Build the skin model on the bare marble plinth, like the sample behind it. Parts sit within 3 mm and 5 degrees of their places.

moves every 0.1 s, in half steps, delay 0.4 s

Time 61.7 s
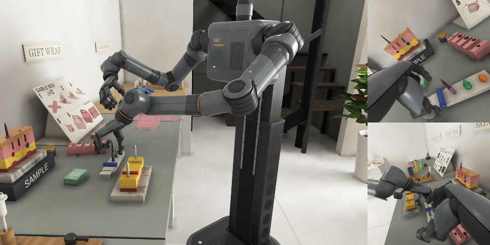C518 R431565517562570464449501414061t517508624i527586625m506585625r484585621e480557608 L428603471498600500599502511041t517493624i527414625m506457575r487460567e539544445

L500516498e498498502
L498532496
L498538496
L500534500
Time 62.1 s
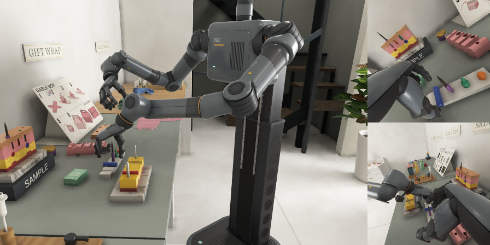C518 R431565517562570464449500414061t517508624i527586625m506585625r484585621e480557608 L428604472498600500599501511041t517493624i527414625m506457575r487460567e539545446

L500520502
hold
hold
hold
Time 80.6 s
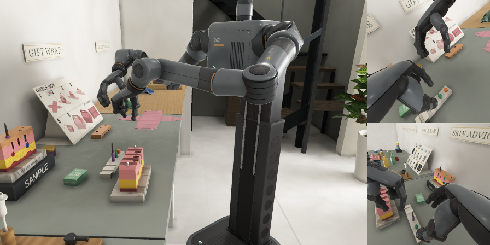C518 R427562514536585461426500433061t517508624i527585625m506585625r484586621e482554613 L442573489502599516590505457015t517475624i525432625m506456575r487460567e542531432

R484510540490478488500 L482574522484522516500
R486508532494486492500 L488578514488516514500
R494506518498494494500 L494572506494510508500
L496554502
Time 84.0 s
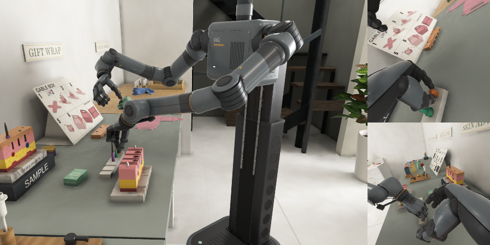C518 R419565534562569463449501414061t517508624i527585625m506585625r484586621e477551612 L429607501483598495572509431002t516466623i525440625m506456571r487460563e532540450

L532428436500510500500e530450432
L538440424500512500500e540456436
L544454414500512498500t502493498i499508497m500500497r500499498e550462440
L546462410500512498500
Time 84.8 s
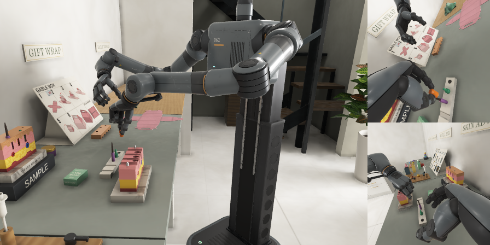C518 R419565534562569463449501414061t517508624i527585625m506585625r484586621e477551612 L439583481482598496565509424002t516466623i525440625m506456565r487459558e542527430

L546498404500518498500
L544508412500520498500
L530518438500516498500
L516524466500512500500e502502500
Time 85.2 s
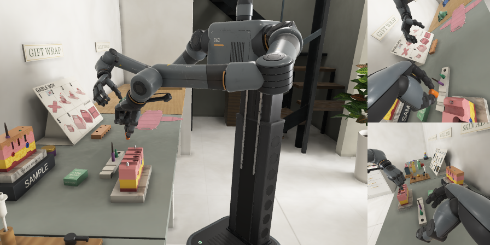C518 R419565534562569463449501414061t517508624i527585625m506585625r484586621e477551612 L449578461482598499556509418002t516466623i525440624m506455564r486457556e554523421

L504516488500506500500t503492499
L502506498
hold
hold
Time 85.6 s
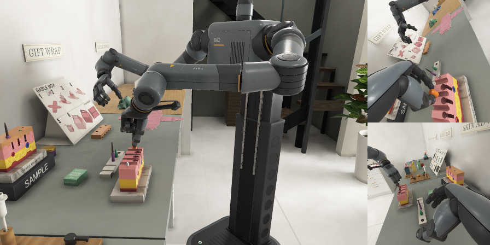C518 R419565534562569463449501414061t517508624i527585625m506585625r484586621e477551612 L457580445482598501546509412002t516466623i525440624m506455564r486457556e561522419

L500510496
L500518494
L502522496
L502518500
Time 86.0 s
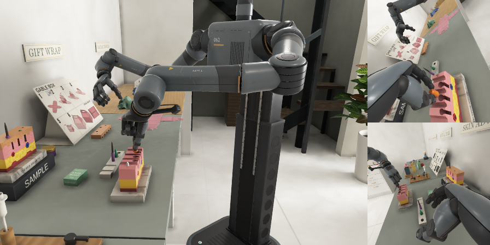C518 R419565534562569463449501414061t517508624i527585625m506585625r484586621e477551612 L457582445482598501544509411002t516467624i525440624m506455564r486457556e561522419

L500518500
L500516500
L500516500
L500516500
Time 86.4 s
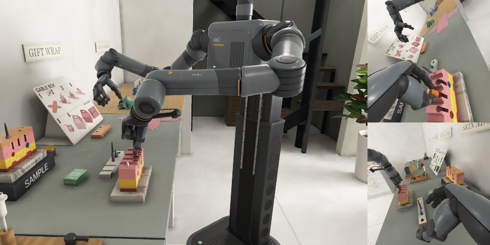C518 R419565534562569463449501414061t517508624i527585625m506585625r484586621e477551612 L457586444482598501544509411002t516467624i525440624m506455564r486457556e561524420

hold
hold
hold
Lt502494498i500505498
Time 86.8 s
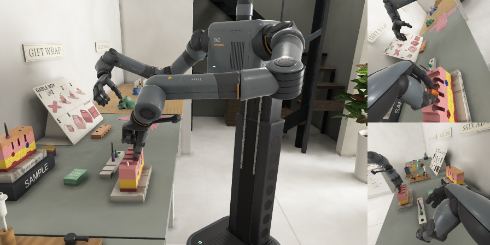C518 R419565534562569463449501414061t517508624i527585625m506585625r484586621e477551612 L457589444482598501544509411002t516467624i525440624m506455564r486457556e560525420

Lt501498499i500502499
Lt500501500i500499500
Lt500501500i500499500
Lt500502500i500498500
Lt500503500i500498500
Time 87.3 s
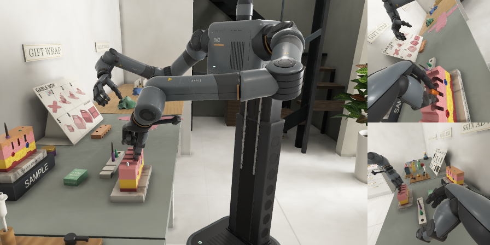C518 R419565534562569463449501414061t517508624i527585625m506585625r484586621e477551612 L457590444482598501544509411003t516467624i525440624m506455564r486457556e560526420

Lt500504500i500497500
Lt500505500i500498500
Li500501500
Lt501505501i500501500
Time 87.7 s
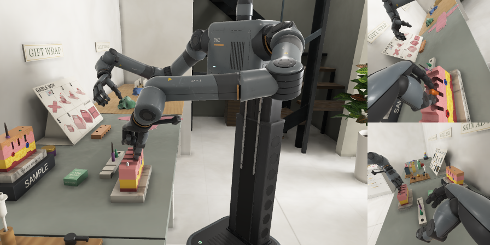C518 R419565534562569463449501414061t517508624i527585625m506585625r484586621e477551612 L457590444482598501544509411005t516468624i525438624m506455564r486457556e560526420

L502502498
hold
Lt501504501
L502498498t500505501
L504480498
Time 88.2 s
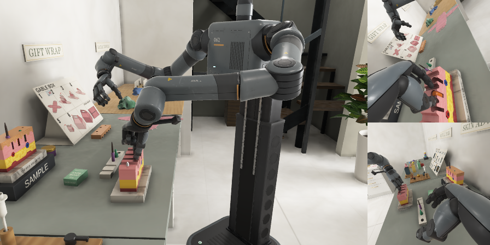C518 R419565534562569463449501414061t517508624i527585625m506585625r484586621e477551612 L457590444482598501544509411008t516471624i525437624m506455564r486457556e560526420

L504460502t500505501
L490454526t500503500m500500502r500501502
L472462552502498500500t500499499i500499500m500501505r500501505
L456480576502496500500t500497499m500502507r500503506e460494512
L450494584i500498500m500501507r500502506e450500520
L448502588500496500500m500500506r500501505e446504526
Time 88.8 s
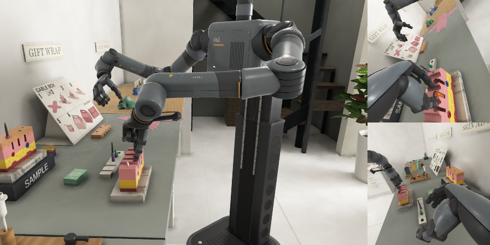C518 R419565534562569463449501414061t517508624i527585625m506585625r484586621e477551612 L458586444482598501544509411012t516475624i525437624m506455564r486457556e561524419

L448506586r500500504e444506532
L450512584502496502500e444510536
L450516586502496502500m500500501e444512542
L452524582502496500500e446514546
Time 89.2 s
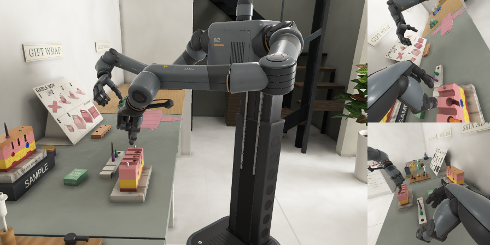C518 R419565534562569463449501414061t517508624i527585625m506585625r484586621e477551612 L449581460483598502546509412011t517473624i525436624m506457572r487460563e551523423

L454534578502496500500e450520552
L460550566502494502500e458524552
L472560548
L484558524
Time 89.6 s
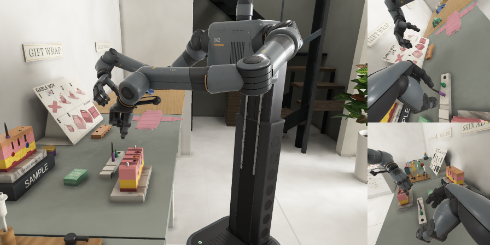C518 R419565534562569463449501414061t517508624i527585625m506585625r484586621e477551612 L438584479483598502549510413011t517473624i525435624m506456574r487460566e538526432

L492548508500498502500
L498526500
L500510498
L500500498500500500500
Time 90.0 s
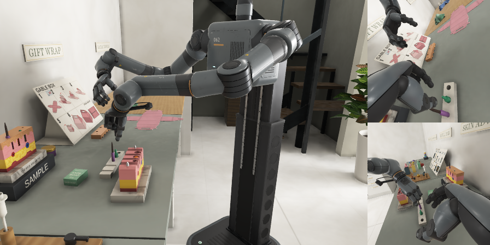C518 R419565534562569463449501414061t517508624i527585625m506585625r484586621e477551612 L430595492483598503551511415011t517473624i525435624m506456575r487460566e531531443

hold
L500502500
L498516500
L496530500
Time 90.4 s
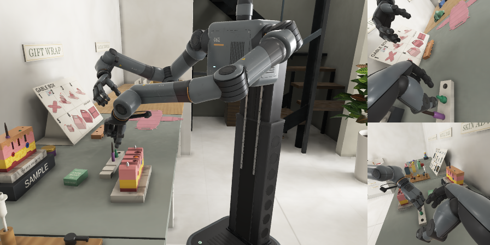C518 R419565534562569463449501414061t517508624i527585625m506585625r484586621e477551612 L429599492482598502552512415011t517473624i525435624m506456575r487460566e531533444

L496534500
L496530500
L498518500
hold
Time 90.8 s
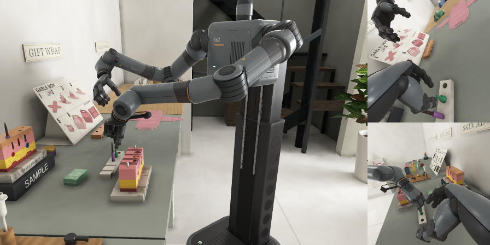C518 R419565534562569463449501414061t517508624i527585625m506585625r484586621e477551612 L429602492482598502552512415011t517473624i525435624m506456575r487460566e530534446

hold
Lt500497500i500501500
Lt500495500i500503500
Lt500495500
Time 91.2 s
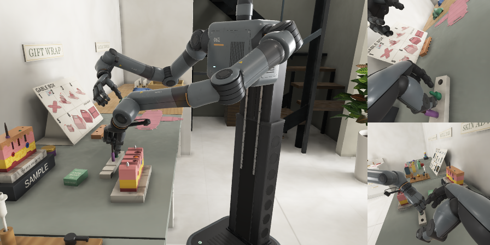C518 R419565534562569463449501414061t517508624i527585625m506585625r484586621e477551612 L428607492482598503552512415011t517473624i525435624m506456575r487460566e529536449

Lt500495500i500503500
Lt500495500i500504500
Lt500496500
Lt500496500i500504500
Lt500495500i500504500
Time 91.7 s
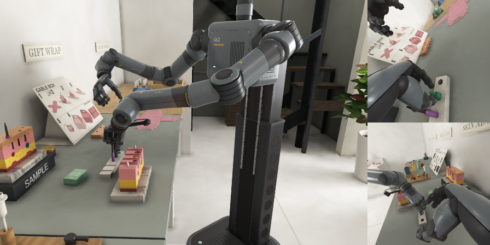C518 R419565534562569463449501414061t517508624i527585625m506585625r484586621e477551612 L428607492482598502552512415005t517468624i525438624m506456575r487460566e529536448

Li500504500
Lt500499500i500501500
Lt501496498i500504498m500500498r500500499
Lm500500497r500500497
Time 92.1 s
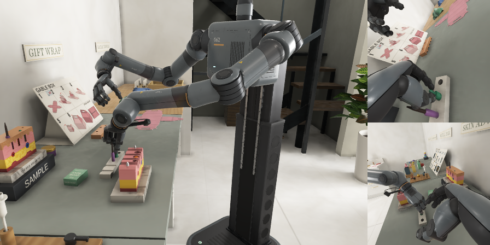C518 R419565534562569463449501414061t517508624i527585625m506585625r484586621e477551612 L428607492482598502552512415000t517464624i525442625m506456575r487460566e529536448

L500498500t501494498i500505498m500500497
L500484500m500500497r500500497
L500464500m500500497r500500497
L502444498m500500497r500499498
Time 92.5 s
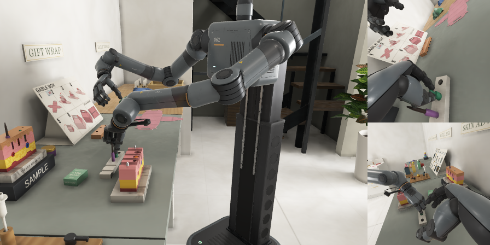C518 R419565534562569463449501414061t517508624i527585625m506585625r484586621e477551612 L428607492482598502552512415000t517462623i524443624m506456573r487460565e529536448

L506430494e504468466
L514414484e512458454
L522404472
L532406456
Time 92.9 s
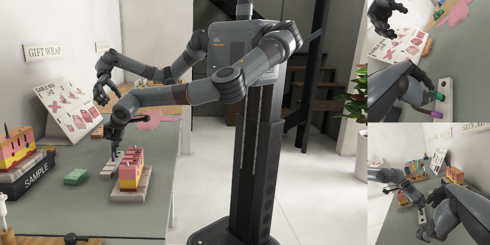C518 R419565534562569463449501414061t517508624i527585625m506585625r484586621e477551612 L428602492482598502552512415000t516462623i524443624m506456570r487460562e530534447

L542418442
L552432430
L558448420e562472446
L564468414e570478450
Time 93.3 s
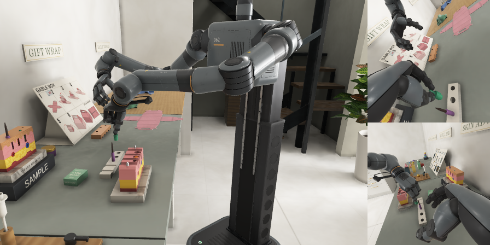C518 R419565534562569463449501414061t517508624i527585625m506585625r484586621e477551612 L433581486482598502552511415000t516462623i524443624m506456568r487459561e535525434

L566486410e574488458
L564512414e570502470
L558532420e564506478
L538548450
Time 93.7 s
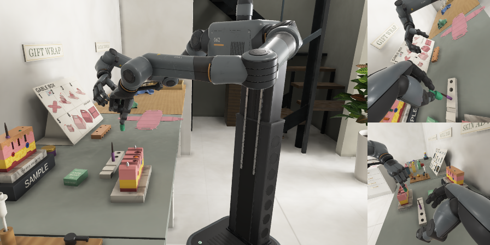C518 R419565534562569463449501414061t517508624i527585625m506585625r484586621e477551612 L445569470481598502552512415000t516462623i524443624m506456568r487459561e549519423

L518550474
L504532494
L500510500
hold
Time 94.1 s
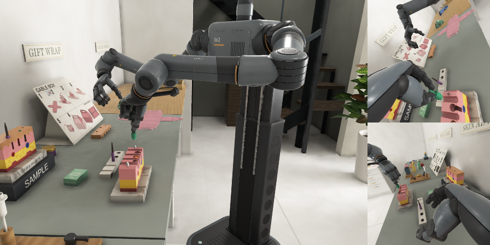C518 R419565533562569463449501414061t517508624i527585625m506585625r484586621e477551612 L456574454482598503552512415000t516462623i524443624m506456568r487459561e562520418

hold
L502508496502500500500
L502516494504500498500
L500518496
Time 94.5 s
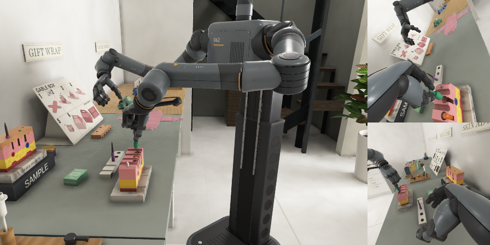C518 R419565534562569463449501414061t517508624i527585625m506585625r484586621e477551612 L457578453482598503552512415000t516462623i524443624m506456568r487459561e563522418

L500516500
L502516500
L502514500
L500508500
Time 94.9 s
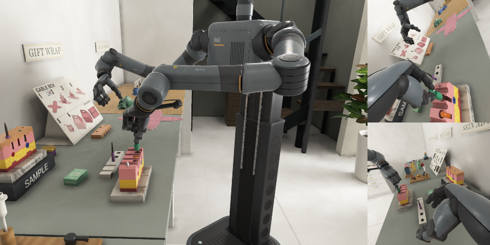C518 R419565534562569463449501414061t517508624i527585625m506585625r484586621e477551612 L457580452483598504552513416000t516462623i524443624m506456568r487459561e562523418

hold
hold
hold
L500510500
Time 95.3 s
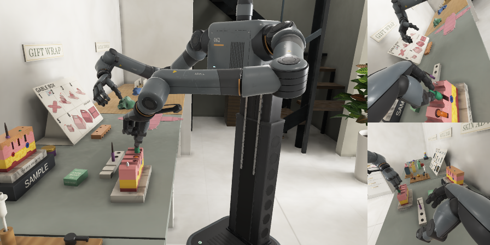C518 R419565534562569463449501414061t517508624i527585625m506585625r484586621e477551612 L457584453483598504552513415000t516462623i524443624m506456568r487459561e562524419

L500522500
L502524500
L500518500t502496499i500504499r500500499
L500510498t501499500i500501500
Lt500501500i500499500r500500501
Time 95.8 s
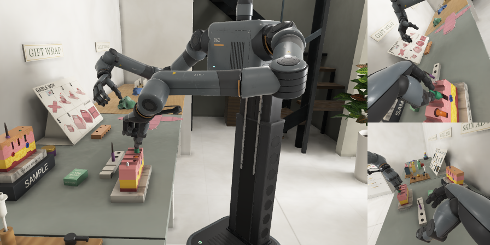C518 R419565534562569463449501414061t517508624i527585625m506585625r484586621e477551612 L457586453483598504552513416000t516462623i524443624m506456568r487459561e562526420

Lt500502500i500499500r500500501
Lt500503500i500498500
Lt500503500i500498500
Lt500505500i501496499
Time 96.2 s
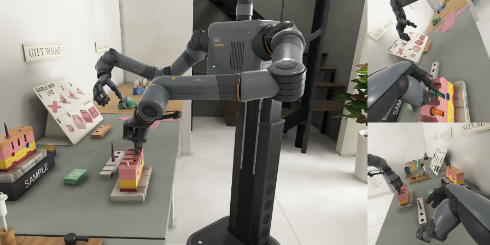C518 R419565534562569463449501414061t517508624i527585625m506585625r484586621e477551612 L457588453483598505552513416000t516462623i524442625m506456568r487459561e562527420

Lt500506501i500498500
Lt500506500i500499500m500500501
Lm500500503r500501502
Lt500502500m500500505r500501504
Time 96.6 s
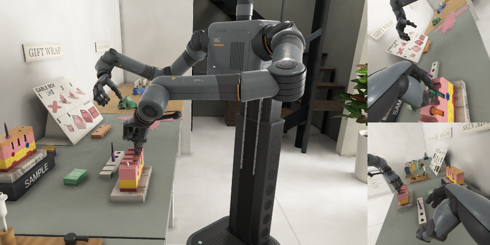C518 R419565534562569463449501414061t517508624i527585625m506585625r484586621e477551612 L457588452483598504552513416000t516463623i525440625m506456568r487459562e562527420

Li500499500
Lm500500503r500500503
Lm500500502
hold
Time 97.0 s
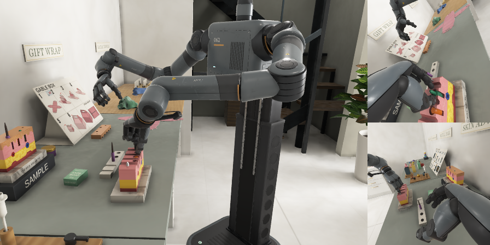C518 R419565534562569463449501414061t517508624i527585625m506585625r484586621e477551612 L457589452483598504552513416006t516469623i525438625m506457570r487460563e562527420

R498498502500502502500t500498500i500503500m500503500r500502500 L500496500
R488494518506510508500 L504478500t501500500
R474488540512518516500t500498500r500502500 L508454500
R462490560518530524500 L514430498504494494500e514462484
R456498570524542530500 L524418498508488486500e520450480
R452510574532546532500 L546422496514478476500
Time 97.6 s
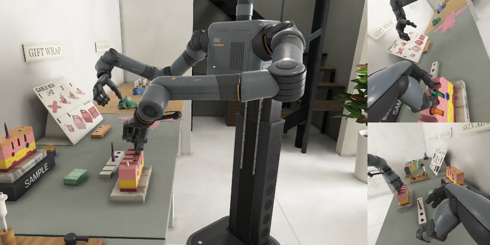C518 R419565534562570463448500414062t517508624i527586625m506586625r484586621e477551612 L457588452483598504552513416007t516470623i525437625m506457575r487460566e562527420

R452520572536546530500 L566438494518470470500
R454532566538546528500 L580454488524466466500
R456546560540548526500e526500516 L590468486528464466500
R460560552542548520500 L592480488532464468500
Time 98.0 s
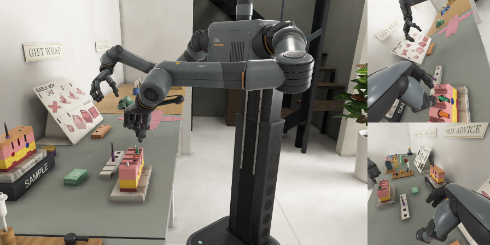C518 R409564547537585463428501431066t517506624i527588625m506588625r484588621e484547623 L461573452489599507558512420007t517470624i525437625m506457575r487460566e567517416

R464572544544548516500 L590490488534464468500
R468588536546548512500 L586498488538464470500
R474598528546546510500 L578502488538464474500
R482604516540540506500 L568506488538464478500
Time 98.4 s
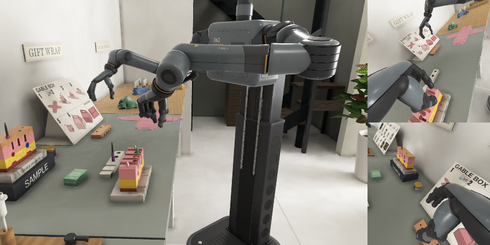C518 R399571561512597479410501455066t517506624i527588625m506588625r484588621e489546627 L477564451507597522577509436007t517470624i525437625m506457575r487460566e579511413

R490604508532532504500 L558510490538466480500
R496588502520518502500 L542510492530474486500
R498564500 L528508496520484492500
R500536500 L516504498510492496500
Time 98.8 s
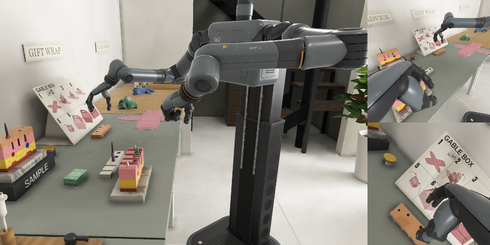C518 R392591570500599513400501493066t517506624i527588625m506588625r484588621e485551620 L498562449517583553594504465007t517470624i525437625m506457575r487460566e600504415

L506502500
R500502500
L500502500500500500500
R500500500
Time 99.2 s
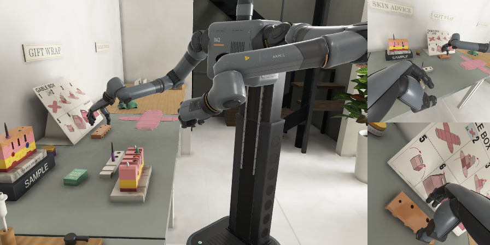C518 R391606571501597525400500504066t517506624i527588625m506588625r484588621e485555615 L505564448513571570598500481007t517470624i525437625m506457575r487460566e606503417

R500502500 L500500500
R500514502
R500526502
R500530502
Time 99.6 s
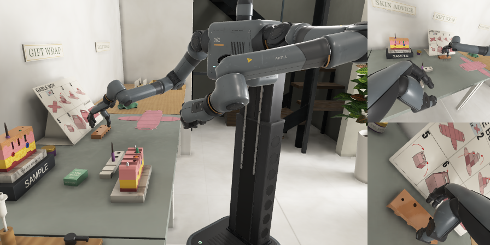C518 R391608572501597525400501504066t517506624i527588625m506588625r484588621e485555615 L506564448513570571598500483007t517470624i525437625m506457575r487460566e607502417

R500528500
R500518498
hold
R500498500
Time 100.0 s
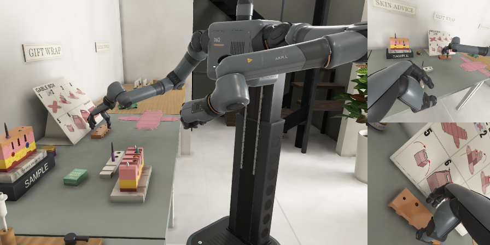C518 R391611572501597525400500504066t517506624i527588625m506588625r484588621e485556614 L506564448513570571598500483007t517470624i525437625m506457575r487460566e607502417

hold
Rt500502500i500498500m500497500r500497500
Rt500504500i500495500m500495500r500495500
Rm500495500
